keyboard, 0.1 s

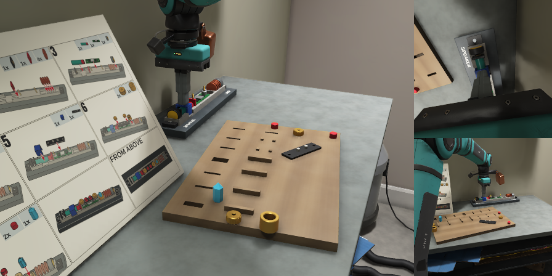R -51 297 897, 0 100 1, -92 0 38, 0. Camera 358, 0 40 92, 100 -1 0

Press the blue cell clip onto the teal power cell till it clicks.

> d1 r8
